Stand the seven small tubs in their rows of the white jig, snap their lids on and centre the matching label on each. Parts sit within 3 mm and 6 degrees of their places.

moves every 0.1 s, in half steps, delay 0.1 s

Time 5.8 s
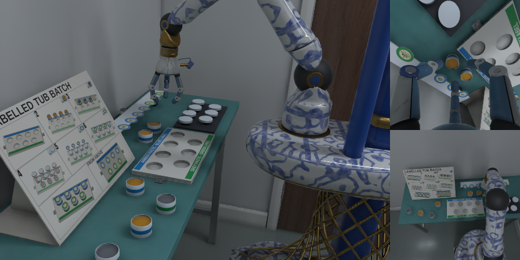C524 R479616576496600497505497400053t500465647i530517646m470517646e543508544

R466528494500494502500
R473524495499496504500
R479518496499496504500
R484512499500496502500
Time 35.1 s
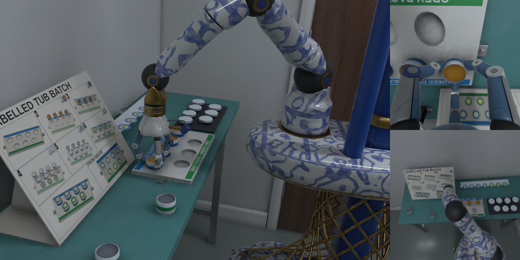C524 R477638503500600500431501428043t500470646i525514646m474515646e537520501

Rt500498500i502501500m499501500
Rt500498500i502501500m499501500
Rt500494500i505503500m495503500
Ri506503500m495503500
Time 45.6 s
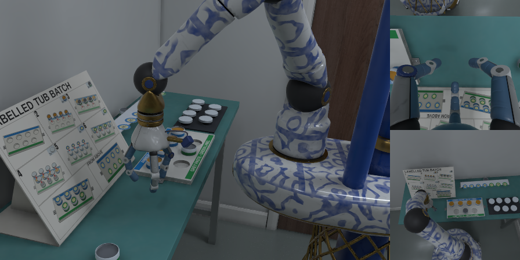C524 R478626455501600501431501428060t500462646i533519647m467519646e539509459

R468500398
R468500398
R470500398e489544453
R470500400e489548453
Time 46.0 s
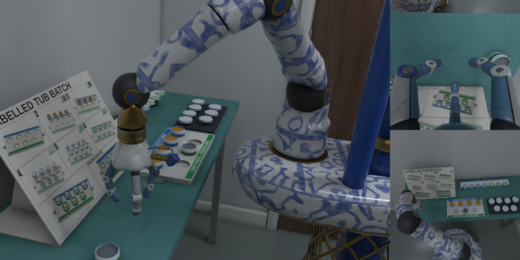C524 R471626432501600501431501428060t500462646i533519647m467519646e536517449

R471500406e484550460
R475500423
R481500445
R490500471
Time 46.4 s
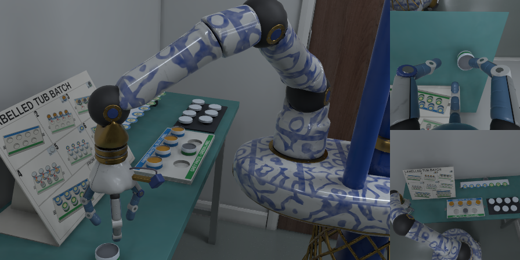C524 R465626411501600501431501428060t500462646i533519646m467519646e532528440

hold
hold
hold
hold
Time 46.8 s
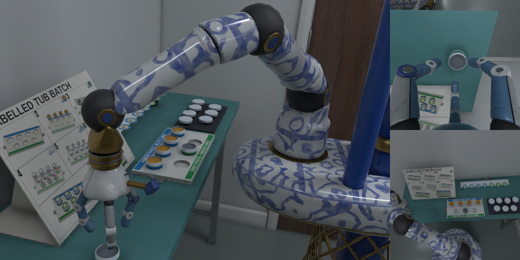C524 R464626407500600500431501428060t500462646i533519647m467519646e531530439

hold
R497520496
R494542491
R494548491
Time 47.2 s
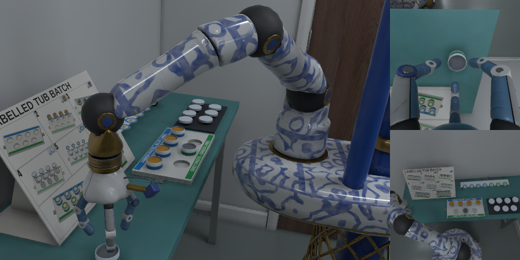C524 R464630407500600500431500428060t500462646i533519646m467519646e531531439

R499542496
R502532500
R500520500t500502500i498499500m502499500
R500512500t500504500i496498500m504498500
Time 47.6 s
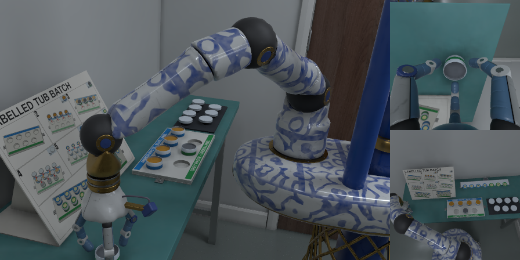C524 R463638406500600500431501428060t500462646i533519646m467519646e528536437

Rt500504500i496498500
Rt500504500i496498500m504498500
Rt500504500i496498500m504498500
R500500500t500504500i496498500m504498500
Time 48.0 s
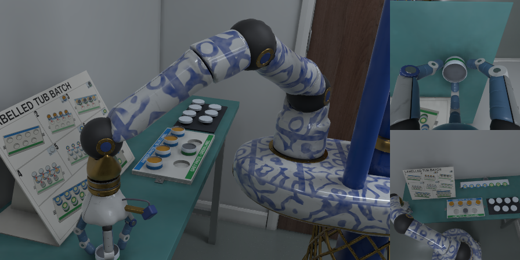C524 R463639406500600500431500428050t500467646i529517646m472517646e528537437

Ri496498499m503498499
R500496502t500512496i485491494m515491494
R500472502t500520492i475485487m525485487
R504448509t500521491i474485486m526485486
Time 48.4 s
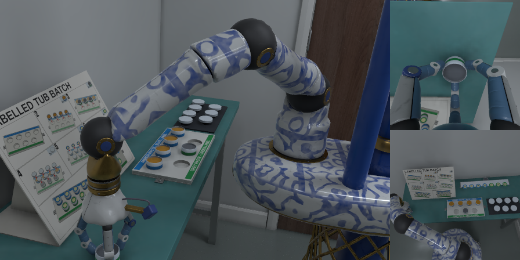C524 R463638406500600500431500428042t500470646i525514646m475514646e528537437

R514442538t500519492i476487488m523487488
R524450569t500517494i478488490m522488490e530436529
R529470588t500516494i479488490m521488490
R533488595i480489491m520489491
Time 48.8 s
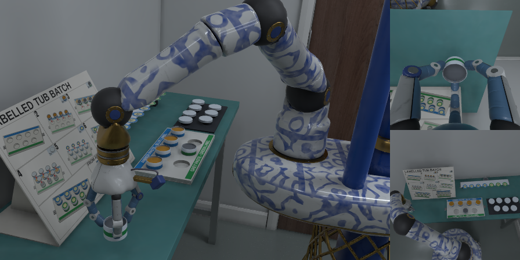C524 R467627416500600500431499428041t500471646i525514646m475514645e533526441

R534498601t500515494
R534500601i481489491m519489491
R534500599
R534500599e514466540
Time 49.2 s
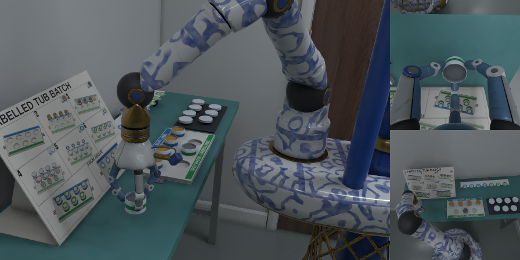C524 R474626439500600500431499428042t500471646i525514646m475514645e537514452

R534500599e514470540
R534500599e511472545
R534500599e509474545
R534500599e507478546
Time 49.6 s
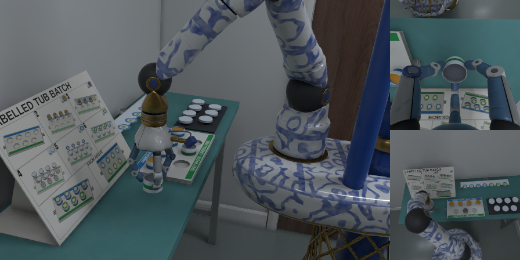C524 R482626461500600500431499428042t500471646i525514646m475514645e540507462

R532500600e507480546
R532500602e507484546
R534500599e504486544
R534500599e504488544
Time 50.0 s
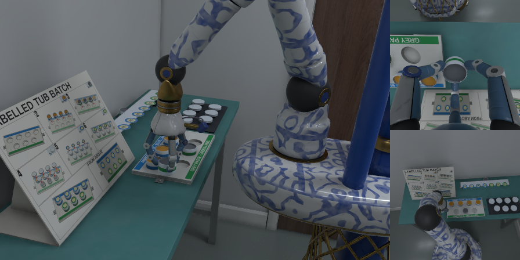C524 R489627483500600500431500428042t500471646i525514646m475514645e541502473

R531500598e502490542
R531500594e501492538
R525500575e500496531
R519500553e498498521
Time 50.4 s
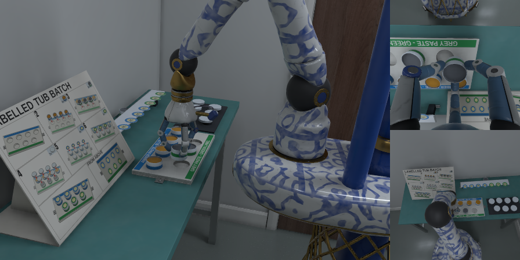C524 R496627504500600500431500428042t500471646i525514646m475514645e542500483

R510500529
hold
hold
hold
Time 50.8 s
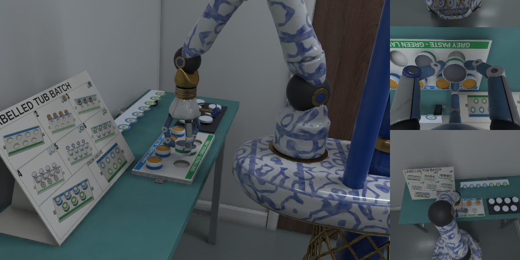C524 R498627510500600500431500428042t500471646i525514646m475514645e542499486

R497518496
R497536494
R497542494
R499536496
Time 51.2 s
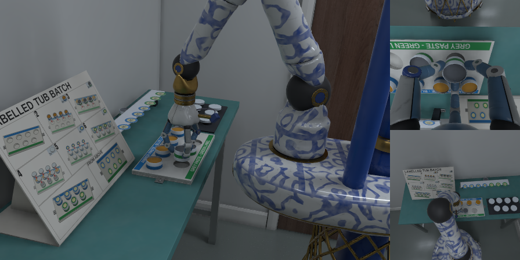C524 R497632509501600500431501428042t500471646i525514646m475514645e538501486

R500526500
R500518500t500512496i485492494m515492494
R500510500t500504499i495497499m505497499
R500504500t500499500i501500500m499500500
